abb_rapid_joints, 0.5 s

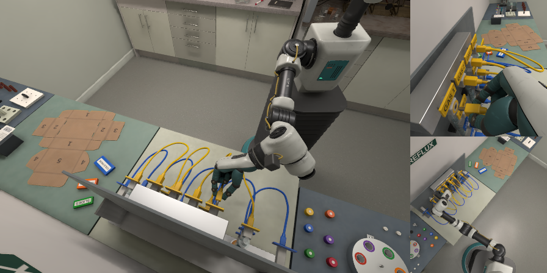R joints 71 15 57 -40 -94 103, 644 -508 1162, 60 -29 -75, -43 -90 1, 3, tips 13 33 125, 17 58 126, 7 45 63, -10 43 55, -22 42 50. Torso joints 313. Base. Camera 809 -524 1679, -57 -5 -82, -3 100 -4
MoveAbsJ [71.4,14.5,57.3,-40.4,-93.9,103.0], vmax, fine, tool0;
g_MoveTo 3.2;
Set_thumb [12.9,33.1,124.6];
Set_index [16.6,57.9,126.5];
Set_middle [6.7,44.7,62.6];
Set_ring [-10.3,43.5,55.3];
Set_little [-21.8,42.3,50.2];
Set_torso [313.4];
Set_base [0.0,0.0,0.0];

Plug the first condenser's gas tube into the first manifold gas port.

MoveAbsJ [69.9,14.9,60.7,-39.4,-95.0,101.3], vmax, fine, tool0;
g_MoveTo 0.0;
Set_thumb [15.7,49.0,119.6];
Set_index [18.5,40.6,120.2];
Set_middle [6.7,44.7,63.0];
Set_ring [-10.4,43.7,55.1];
Set_little [-22.1,42.2,50.0];
Set_base [0.1,0.2,0.0];
